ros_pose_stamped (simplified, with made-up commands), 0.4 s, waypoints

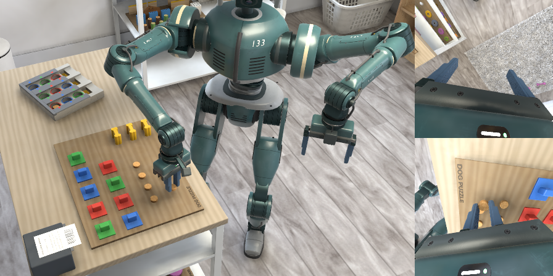R 528 -106 916, 1 -1 -100, 86 -50 1, 23. L 441 327 1086, 0 0 -100, 0 100 0, 110. Base. Camera 1539 248 2092, -72 -18 -67, -26 97 2
right_pose: {position: {x: 0.5281, y: -0.1060, z: 0.9160}, orientation: {x: 0.867, y: 0.498, z: 0.000, w: 0.005}}
right_gripper: {position: 0.0227}
left_pose: {position: {x: 0.4414, y: 0.3271, z: 1.0858}, orientation: {x: 0.000, y: -1.000, z: 0.000, w: 0.000}}
left_gripper: {position: 0.1100}
base: {forward: 0.0000, left: 0.0000, turn_left: 0.000}

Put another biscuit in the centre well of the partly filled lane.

right_pose: {position: {x: 0.4776, y: -0.1859, z: 0.9376}, orientation: {x: 0.867, y: 0.498, z: 0.000, w: 0.001}}
right_gripper: {position: 0.0201}
left_pose: {position: {x: 0.4412, y: 0.3266, z: 1.0861}, orientation: {x: 0.000, y: -1.000, z: 0.000, w: 0.000}}
base: {forward: -0.0001, left: 0.0000, turn_left: 0.000}
